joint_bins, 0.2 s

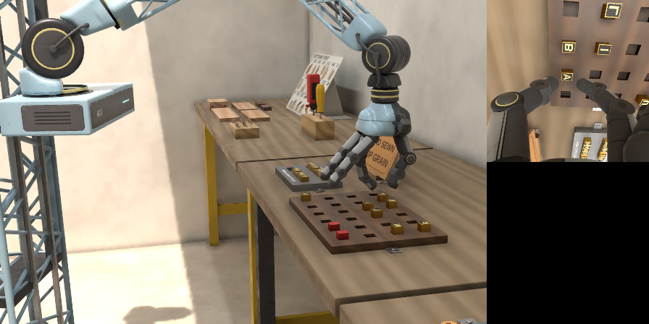R joints -22 58 -39 88 43 51 132, 810 -38 50, -1 -1 -100, -96 -27 1, 26, tips 0 -26 176, 30 124 157, 0 23 178, -30 125 157. Torso joints 555. Camera 630 -1322 402, -10 97 -23, 99 9 -3

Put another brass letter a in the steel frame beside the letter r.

130 132 131 127 130 124 127 44 128 128 128 128 128 128 128 128 128 128 128 128 128
